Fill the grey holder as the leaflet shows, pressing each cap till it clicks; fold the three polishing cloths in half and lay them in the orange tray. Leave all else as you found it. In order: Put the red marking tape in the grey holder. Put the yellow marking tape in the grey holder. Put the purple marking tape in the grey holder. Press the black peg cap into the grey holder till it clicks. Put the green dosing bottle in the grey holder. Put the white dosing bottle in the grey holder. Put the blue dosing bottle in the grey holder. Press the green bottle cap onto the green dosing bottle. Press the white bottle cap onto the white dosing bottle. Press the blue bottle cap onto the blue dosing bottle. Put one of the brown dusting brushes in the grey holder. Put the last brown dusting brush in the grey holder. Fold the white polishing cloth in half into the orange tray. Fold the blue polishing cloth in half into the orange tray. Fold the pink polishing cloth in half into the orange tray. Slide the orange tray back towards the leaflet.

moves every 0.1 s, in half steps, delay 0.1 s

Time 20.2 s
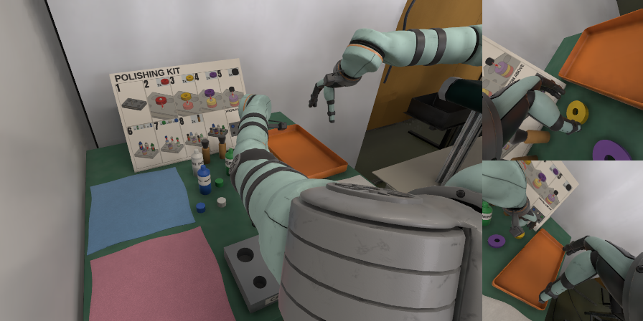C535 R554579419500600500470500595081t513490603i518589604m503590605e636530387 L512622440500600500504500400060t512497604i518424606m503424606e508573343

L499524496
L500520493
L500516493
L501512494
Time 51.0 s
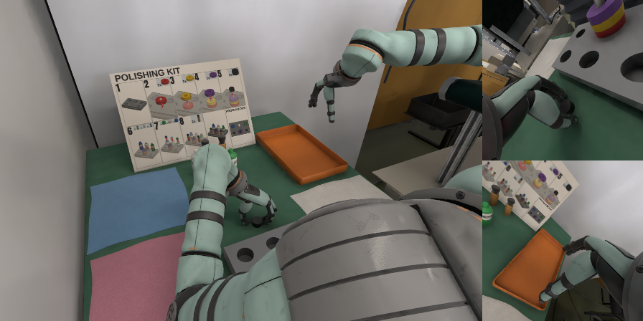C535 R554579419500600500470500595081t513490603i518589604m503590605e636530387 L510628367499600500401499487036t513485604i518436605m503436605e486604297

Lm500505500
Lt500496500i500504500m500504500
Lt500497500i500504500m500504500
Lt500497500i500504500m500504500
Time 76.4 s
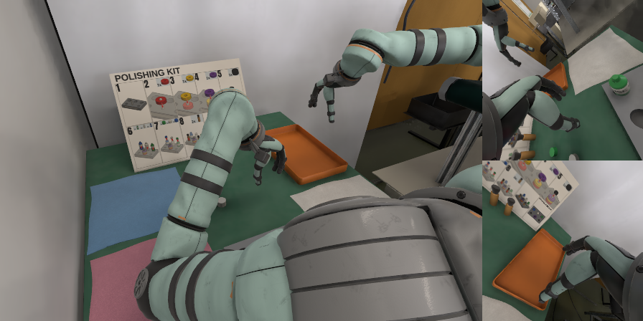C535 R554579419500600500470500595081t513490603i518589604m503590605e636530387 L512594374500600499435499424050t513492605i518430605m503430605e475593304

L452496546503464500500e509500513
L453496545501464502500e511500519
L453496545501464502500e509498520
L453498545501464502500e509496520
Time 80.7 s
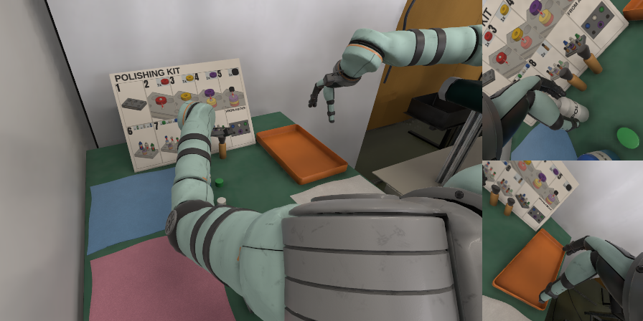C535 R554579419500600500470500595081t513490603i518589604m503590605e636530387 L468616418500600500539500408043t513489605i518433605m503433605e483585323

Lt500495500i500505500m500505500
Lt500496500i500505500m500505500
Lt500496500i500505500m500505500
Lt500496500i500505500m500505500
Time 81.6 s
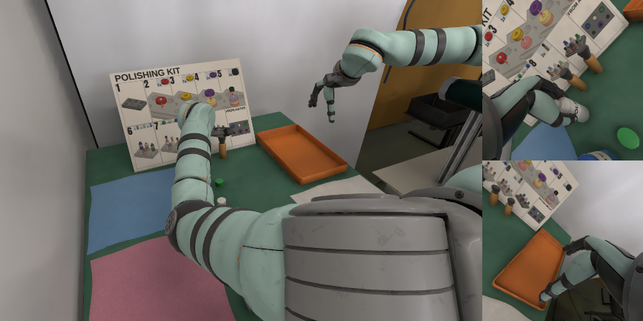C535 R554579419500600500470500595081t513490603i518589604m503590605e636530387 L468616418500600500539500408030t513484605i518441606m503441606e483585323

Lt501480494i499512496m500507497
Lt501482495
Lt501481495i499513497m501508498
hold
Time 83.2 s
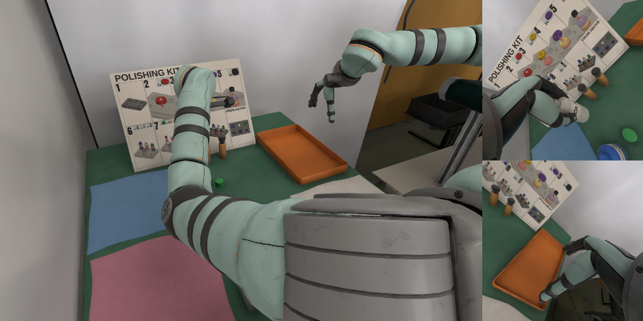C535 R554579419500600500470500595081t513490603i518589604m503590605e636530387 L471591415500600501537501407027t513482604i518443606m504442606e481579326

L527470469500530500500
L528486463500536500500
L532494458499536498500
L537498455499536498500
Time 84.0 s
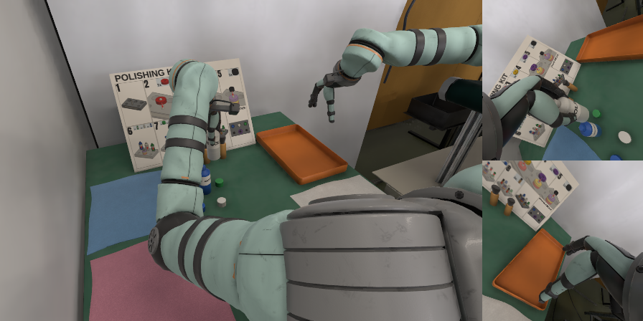C535 R554579419500600500470500595081t513490603i518589604m503590605e636530387 L486587396500600501482501402027t513482604i518443606m504442606e477587316

L539502451499536498500t503480495m500508497e498516480
L539504451499536498500
L538504449500536500500
L538504446497538500500
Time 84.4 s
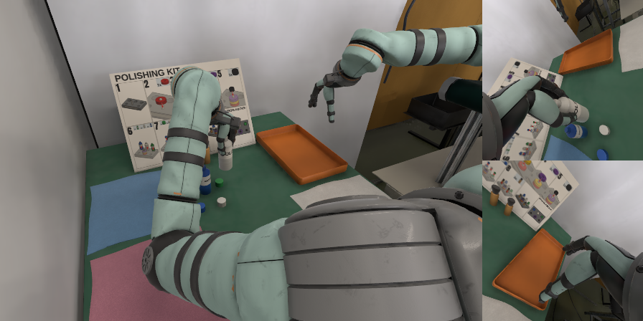C535 R554579419500600500470500595081t513490603i518589604m503590605e636530387 L493588387499600501459501409027t514482604i518443606m503442605e475590310

L539506444497538500500
L539508441499536498500e497514471
L540510438499536498500e499516471
L538512436499538498500e495514469
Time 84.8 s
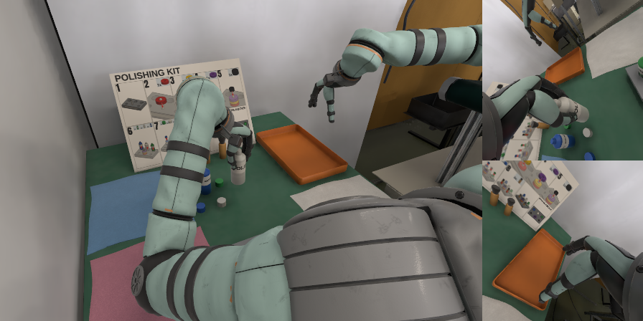C535 R554579419500600500470500595081t513490603i518589604m503590605e636530387 L502590374499600501435501424027t514482604i518443606m503442605e474593303

L538514436497538500500t500481495e495512469
L538512436497536500500e495510472
L537512438499534498500e495508472
L535512441499534498500e496508473
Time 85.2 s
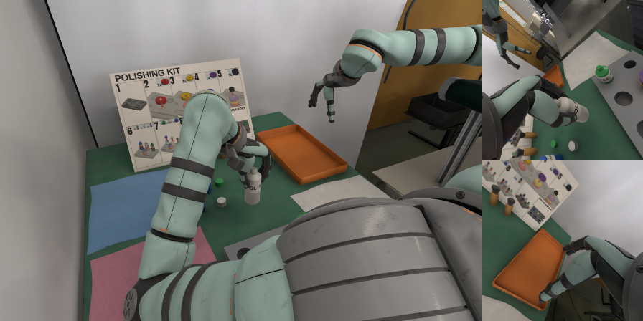C535 R554579419500600500470500595081t513490603i518589604m503590605e636530387 L509594361499600501417500444027t513482604i518443606m503442605e472595296

L533510445497532500500e497504478
L527508454497528500500e498504484
L522508462499524498500
L520514469499520498500
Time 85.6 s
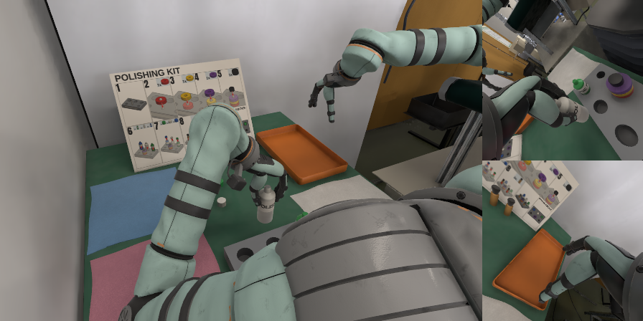C535 R554579419500600500470500595081t513490603i518589604m503590605e636530387 L515596351500600501407500463027t513482604i518443606m503442605e472597291

L518518473497514500500
L516522477497510500500
L512526482500508500500
L508524487
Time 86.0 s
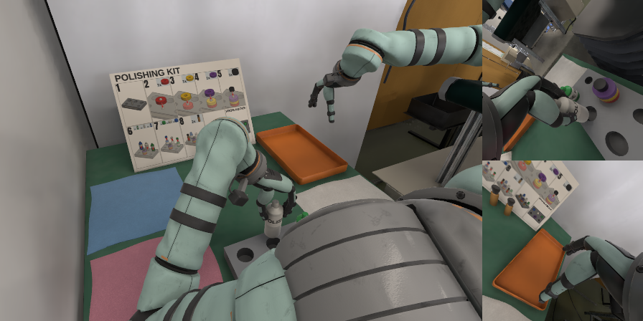C535 R554579419500600500470500595081t513490603i518589604m503590605e636530387 L518602346500600501404500471027t513482604i518443606m503442605e474600287

L506520491500504500500
L505514494e515514494
L504508495e513510498
hold
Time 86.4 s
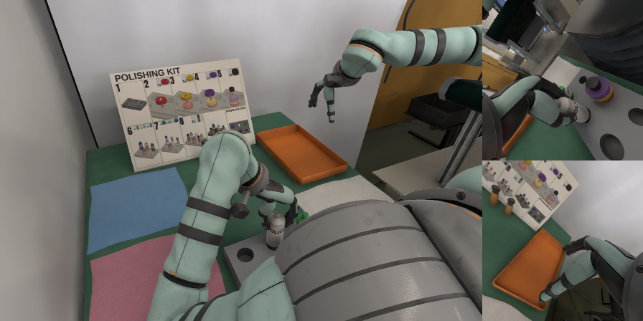C535 R554579419500600500470500595081t513490603i518589604m503590605e636530387 L519606345500600500404500473027t513482604i518443606m503442605e478603284

hold
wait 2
L502498499499500498500
L502500499500500497500
L500502497
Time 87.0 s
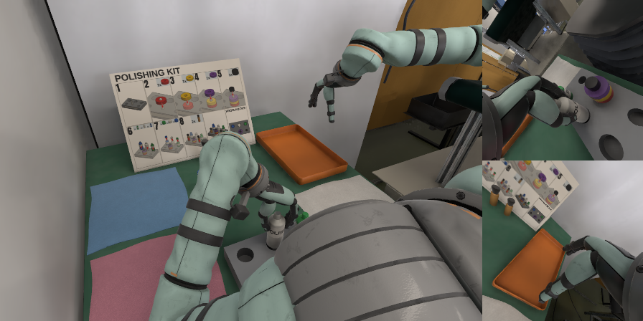C535 R554579419500600500470500595081t513490603i518589604m503590605e636530387 L519607345501600500404501473027t513482604i518443606m503442605e478603284

L500502497502500499500
L502504499
L502506499
L502506499
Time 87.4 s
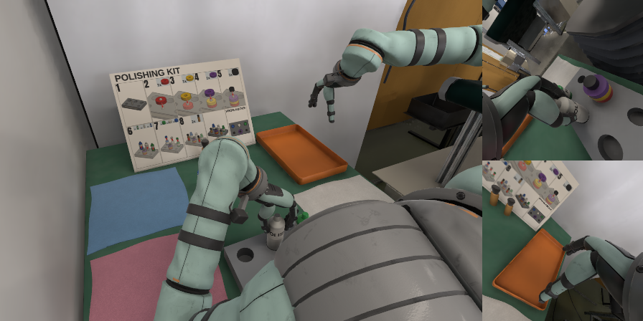C535 R554579419500600500470500595081t513490603i518589604m503590605e636530387 L519608345502600501404502473027t513482604i518443606m503442605e479604283

L502508499
L502510499
L500510497
L500510497
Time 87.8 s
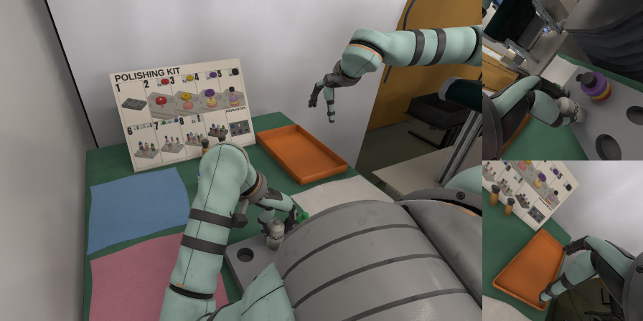C535 R554579419500600500470500595081t513490603i518589604m503590605e636530387 L519611345502600501404502473027t513482604i518443606m503442605e481606281

L502510499
L502510499
L502506499e514508500
L502504499
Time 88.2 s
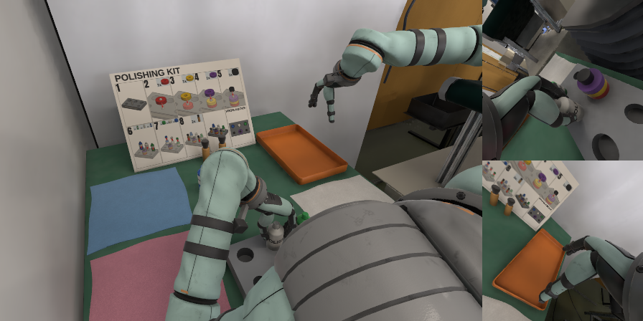C535 R554579419500600500470500595081t513490603i518589604m503590605e636530387 L519613345502600501404502473027t513482604i518443606m503442605e484607280

hold
L502500499
hold
hold
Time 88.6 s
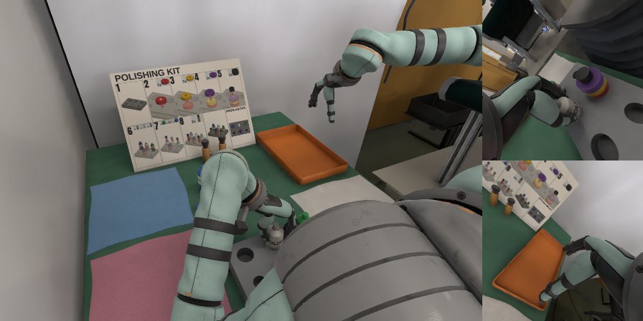C535 R554579419500600500470500595081t513490603i518589604m503590605e636530387 L519614345502600501404502473027t513482604i518443606m503442605e485608280

Lt500485497i500510497m501506498
Lt500495499i500503499m500502499
Lt500501500i500499500m500499500
Li500498500m500499500
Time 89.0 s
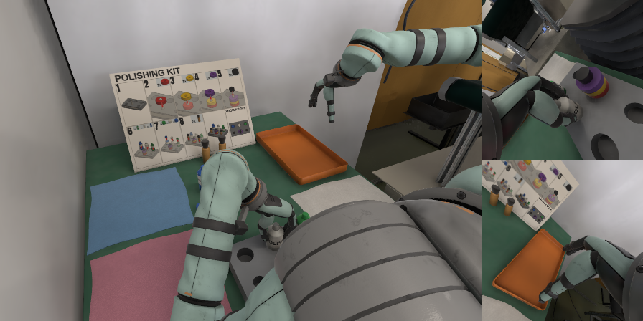C535 R554579419500600500470500595081t513490603i518589604m503590605e636530387 L519614345502600501404502473030t513484605i518441606m503440605e485608280

Lt500501500i500498500m500498500
Lt500502500i500498500m500498500
Lt500505500i499493500m500494500
Lt500510500i500489500m500490500
Lt500507500i500491500
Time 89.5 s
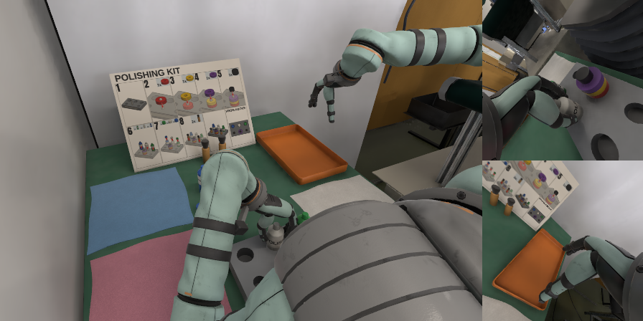C535 R554579419500600500470500595081t513490603i518589604m503590605e636530387 L519614345502600501404502473041t513488605i518434606m503434606e485608280

hold
hold
hold
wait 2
L500490497
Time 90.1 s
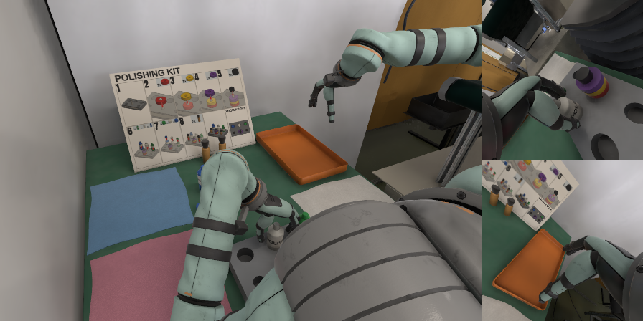C535 R554579419500600500470500595081t513490603i518589604m503590605e636530387 L519614345502600501404502473050t513492605i518430606m503429605e485608280

L500478497
L500464497498500501500
L500450500
L495432506498502501500e454458542
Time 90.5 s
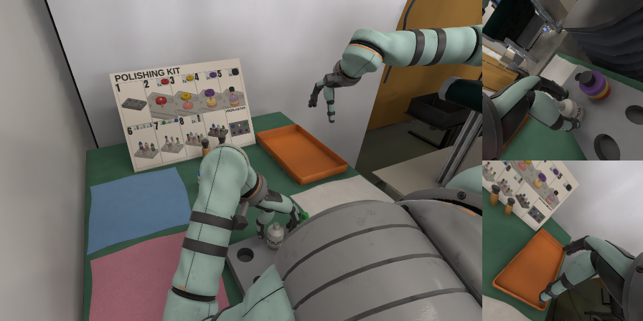C535 R554579419500600500470500595081t513490603i518589604m503590605e636530387 L519609345501600500404501473050t513492605i518430606m503429605e478603283

L488426514498500501500e454452549
L473450534500486500500
L456478555500474500500
L447490567500470500500e502492530
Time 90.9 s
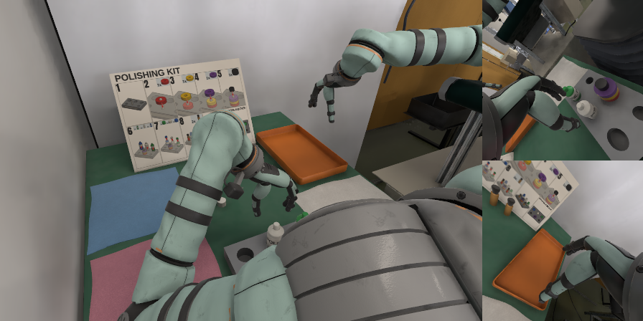C535 R554579419500600500470500595081t513490603i518589604m503590605e636530387 L512596353500600499407500464050t513492605i518430606m503429605e471595292

L441496573500470500500e511498534
L440500574501468502500e514496537
L440500574501468502500e515494538
L440500574501470502500e515494543
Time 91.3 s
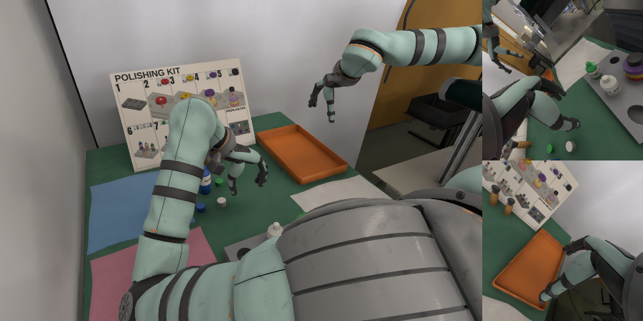C535 R554579419500600500470500595081t513490603i518589604m503590605e636530387 L500596367501600499416500446050t513492605i518430606m503429605e473594300

L440500574502470503500e518492546
L443500572502470503500e521490547
L447500567502470503500
L456500555502472503500
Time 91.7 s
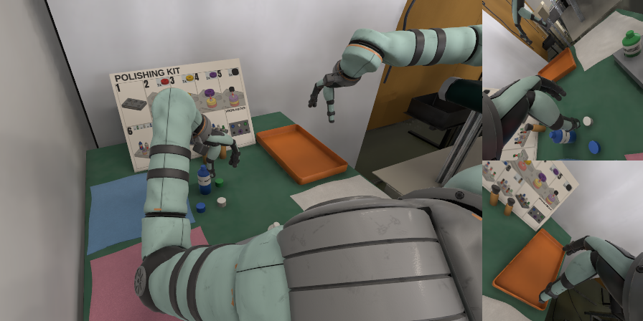C535 R554579419500600500470500595081t513490603i518589604m503590605e636530387 L487597384501600499430500428050t513492605i518430606m503429605e476591309

L465502544502476503500
L471508535501482502500
L473514531501490502500
L480520524501494502500
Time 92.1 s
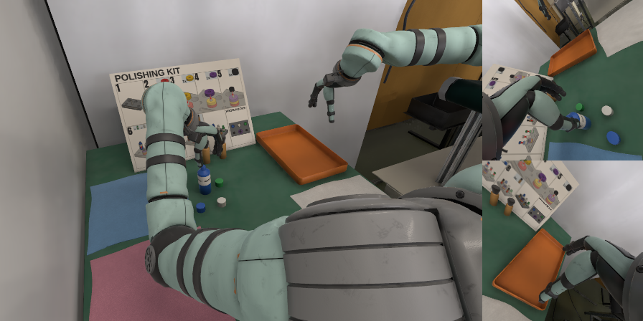C535 R554579419500600500470500595081t513490603i518589604m503590605e636530387 L479598394501600499442500418050t513492605i518430606m503429605e477588315

L487520516501494502500
L491516509501494502500e516506508
L497508502
L500502500
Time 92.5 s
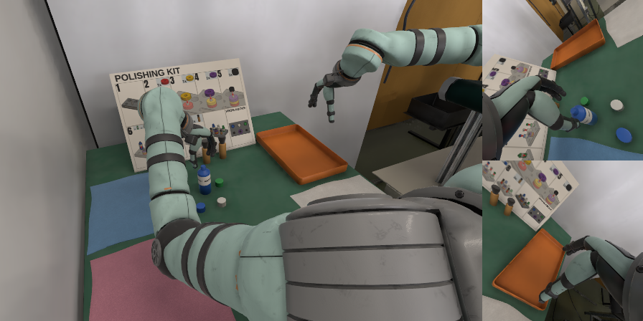C535 R554579419500600500470500595081t513490603i518589604m503590605e636530387 L475602397501600499446500416050t513492605i518430606m503429605e480589316

hold
hold
L503502498
L503510498501500502500
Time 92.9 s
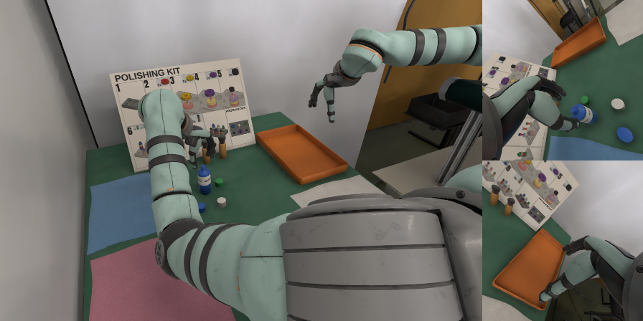C535 R554579419500600500470500595081t513490603i518589604m503590605e636530387 L475603397501600499446500416050t513492605i518430606m503429605e480589316

L500518497
L500526497
L500528497
L500526497
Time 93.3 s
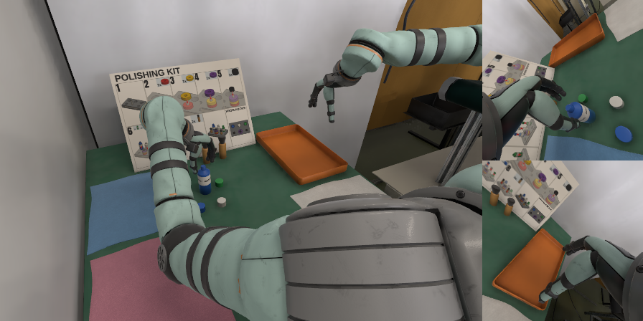C535 R554579419500600500470500595081t513490603i518589604m503590605e636530387 L475609397500600500446500416050t513492605i518430606m503429605e481591315

L503522498501498502500
L503518498
L502514499
L502510499
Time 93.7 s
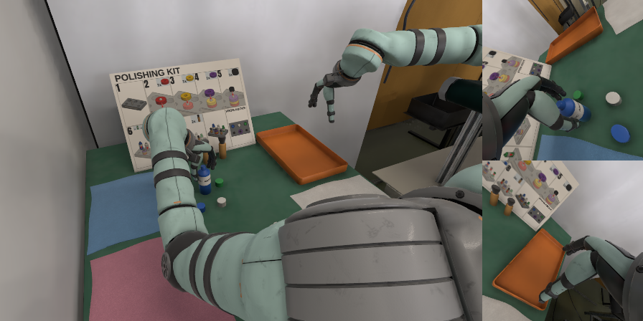C535 R554579419500600500470500595081t513490603i518589604m503590605e636530387 L475614397500600500446500416050t513492605i518430606m503429605e482593313

L500506497
L500502497
hold
hold
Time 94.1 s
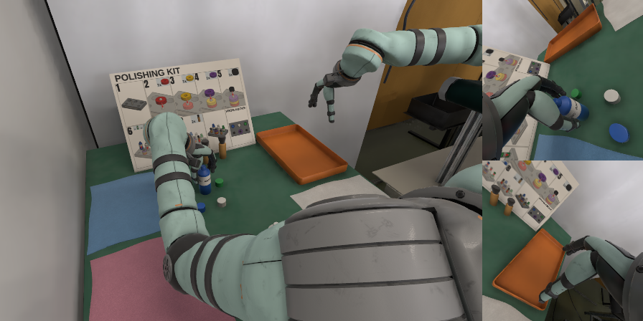C535 R554579419500600500470500595081t513490603i518589604m503590605e636530387 L475616397499600500447500416050t513492605i518430606m503429605e483593313

Lt500497500i500502500m500503500
Lt500494500i500505500m500505500
Lm500505500
Lt500495500i500505500m500505500
Lt500496500i500505500m500505500
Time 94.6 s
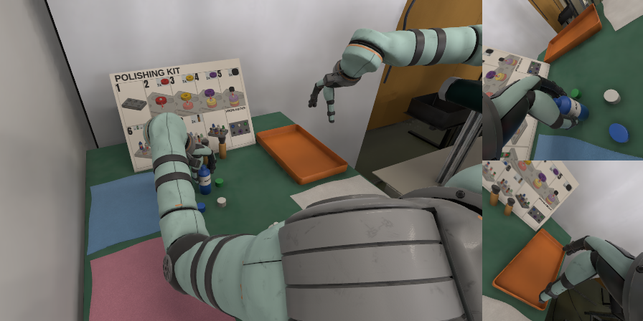C535 R554579419500600500470500595081t513490603i518589604m503590605e636530387 L475616397499600500447500416038t513486605i518435606m503435605e483593313

Lt500496500i500506500m500505500
Lt500496500i500506500m500505500
Lt500496500i500506500m500506500
Lt500495500i500502500m500506500
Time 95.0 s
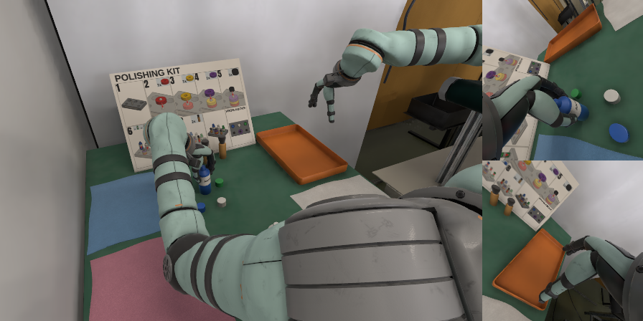C535 R554579419500600500470500595081t513490603i518589604m503590605e636530387 L475616397500600500447500416030t513483605i518441606m503441606e483593313

Lt500499499i500502499m500501499
Lt500491498i499506498m500502499
Lt501484496i499511497m500504498
Lt501480495i499513497m501506498
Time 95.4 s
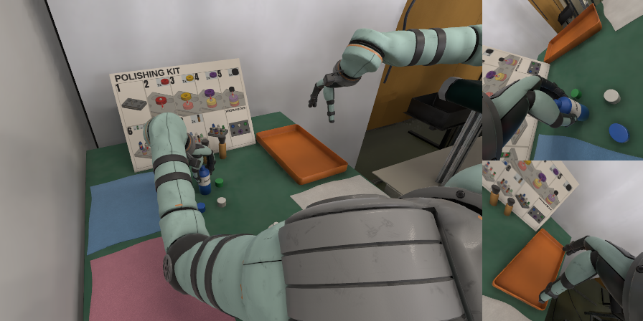C535 R554579419500600500470500595081t513490603i518589604m503590605e636530387 L475616397499600500447500416028t513482604i518442605m503442605e483594313

hold
Lt502481495i500513496m501507498
hold
hold
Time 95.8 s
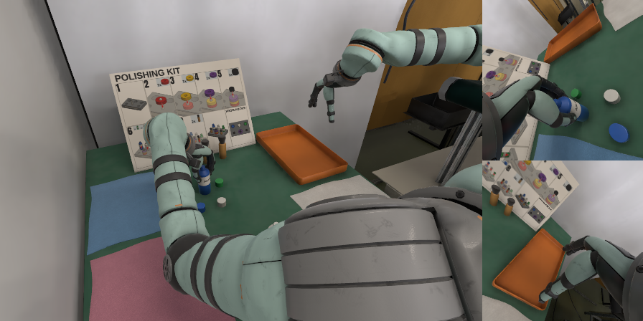C535 R554579419500600500470500595081t513490603i518589604m503590605e636530387 L475616397499600500447500416027t513482604i518443605m504442605e483594313

L503488498
L502480496
L504466495
L504452492
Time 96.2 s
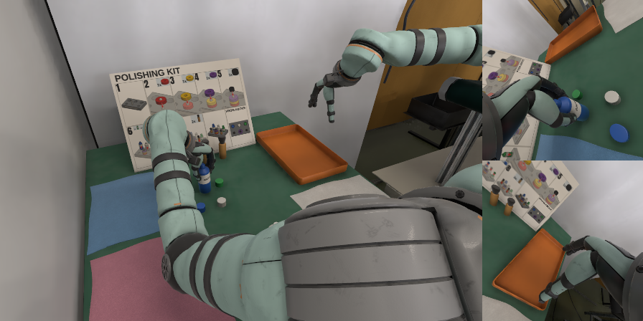C535 R554579419500600500470500595081t513490603i518589604m503590605e636530387 L475612397499600500447500415027t513482604i518443605m504442605e482593313

L509442479
L516440464499504498500e487496492
L523456452499516498500
L525478446499528498500
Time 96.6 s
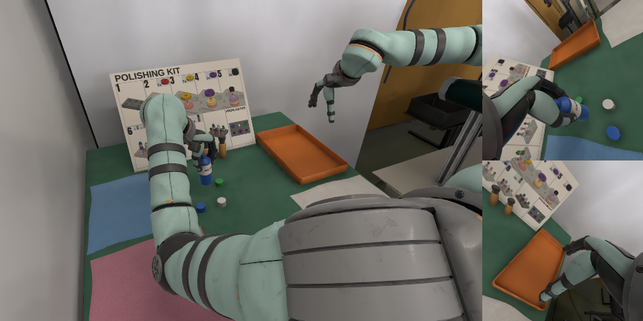C535 R554579419500600500470500595081t513490603i518589604m503590605e636530387 L479601390499600500442500418027t513482604i518443605m504442605e478592311

L531490432499534498500
L537496420499536498500
L541498412499536498500e482512447
L541498412499536498500e482510447
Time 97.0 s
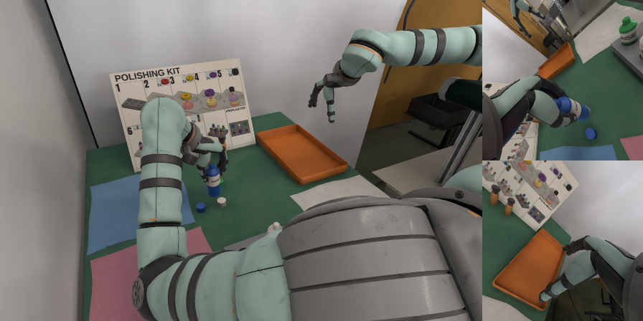C535 R554579419500600500470500595081t513490603i518589604m503590605e636530387 L486600374499600501423500436027t513482604i518443605m504442605e474595299

L539496416499536498500e479504449
L539496419497534500500e480500451
L536498423497532500500e482498454
L533498428498530497500e486498459
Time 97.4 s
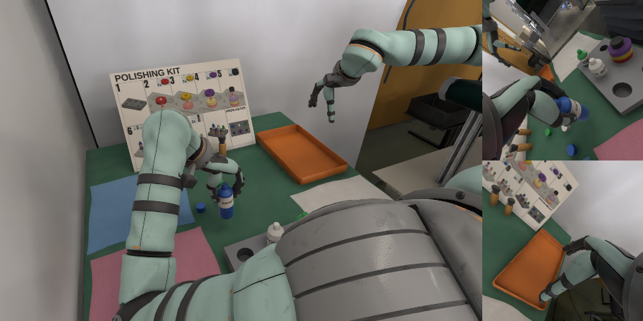C535 R554579419500600500470500595081t513490603i518589604m503590605e636530387 L494600356499600501410500457027t513482604i518443605m504442605e470595288

L530498438498526497500e487496465
L526498447497524500500t503480495i499512497m500506498e490496472
L522500458497520500500
L517504469499514498500
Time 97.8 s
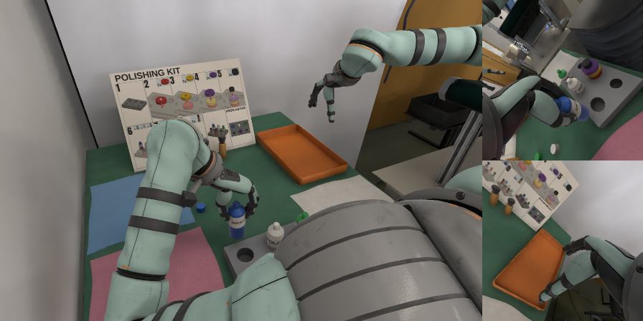C535 R554579419500600500470500595081t513490603i518589604m503590605e636530387 L500600344500600500403500474027t513482604i518442605m504442605e468595281

L515510472499510498500
L513514474500508500500
L511514480500506500500
L508514487500504500500
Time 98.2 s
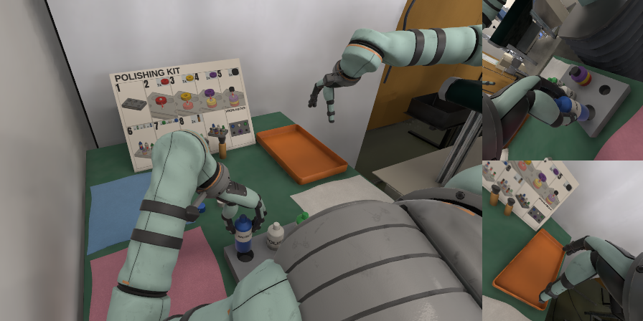C535 R554579419500600500470500595081t513490603i518589604m503590605e636530387 L502604339500600501402500481027t514482604i518442605m504442605e469597276

L506510491500504500500
L504504495
L503500498
L503498498
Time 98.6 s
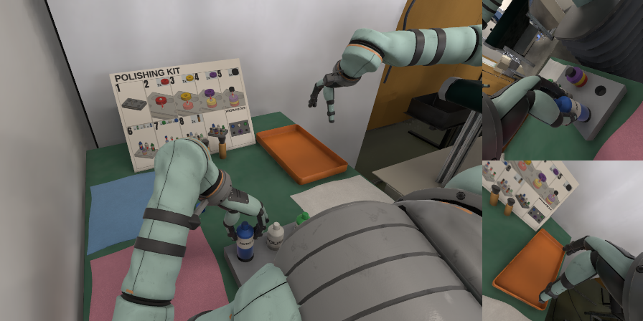C535 R554579419500600500470500595081t513490603i518589604m503590605e636530387 L503606338500600501402500482027t514482604i518442605m504442605e470598275

hold
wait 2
L502498499
L502500499
L502502499
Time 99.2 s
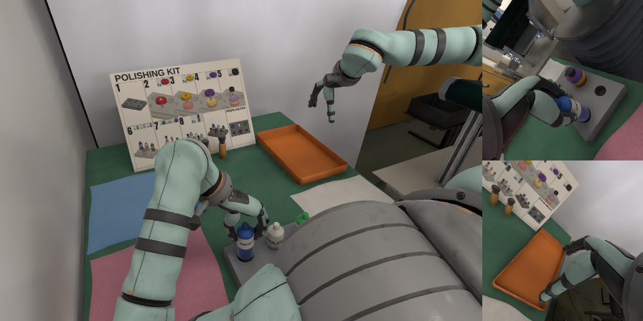C535 R554579419500600500470500595081t513490603i518589604m503590605e636530387 L503606338500600501402500482027t514482604i518442605m504442605e470598275

L502502499
L502504499
L502506499
L502506499
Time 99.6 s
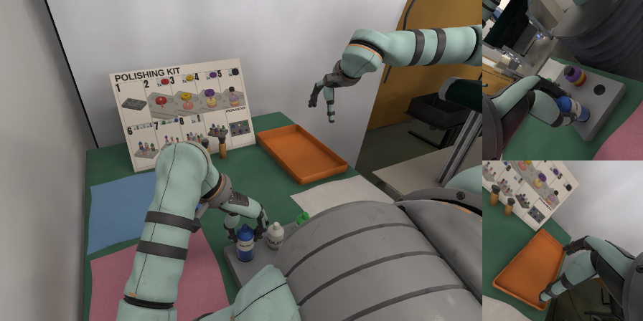C535 R554579419500600500470500595081t513490603i518589604m503590605e636530387 L503608338500600501402500482027t514482604i518442605m504442605e471599274

L502508499
L502510499e516514501
L502510499
L502510499
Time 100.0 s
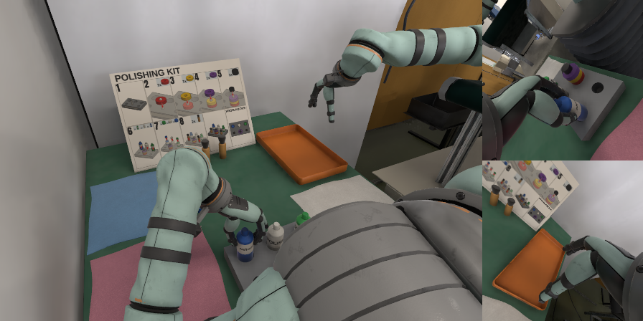C535 R554579419500600500470500595081t513490603i518589604m503590605e636530387 L503611338500600500402500482027t514482604i518442605m504442605e474601274

L503510498
L502510499
L502506499
L502504499
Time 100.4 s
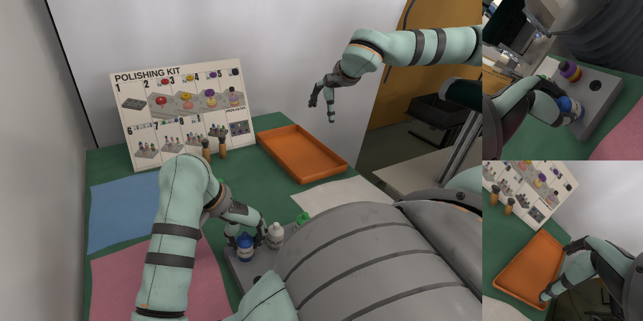C535 R554579419500600500470500595081t513490603i518589604m503590605e636530387 L503614338500600500402500482027t514482604i518442605m504442605e476603273

L502502499
Lt501481495
hold
hold
L502498499t500490498i499507499m500503499
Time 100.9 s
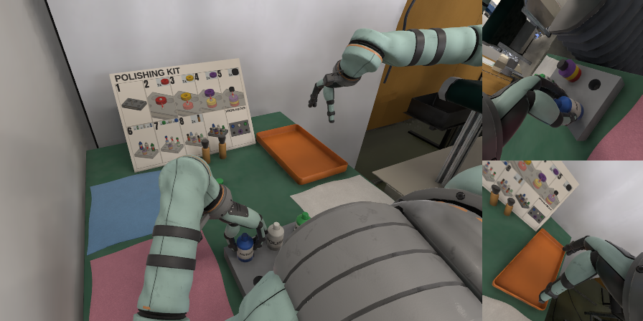C535 R554579419500600500470500595081t513490603i518589604m503590605e636530387 L503614338500600501402500482027t514482604i518442605m504442605e476603273

Lt501500500i500500501m500501500
Lt500501500i500499500m500499500
Lt500502500i500499499m500499500
Lt500502500i500498499m500498500
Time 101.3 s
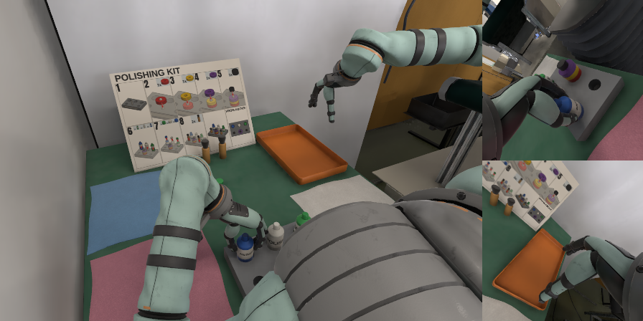C535 R554579419500600500470500595081t513490603i518589604m503590605e636530387 L503614338500600500402500482031t514484605i518440606m503441606e476603273

Lt500502500i500497500m500497500
Lt500507500i500491500m500491500
Lt499507500i500491500m500491500
Lt499505500
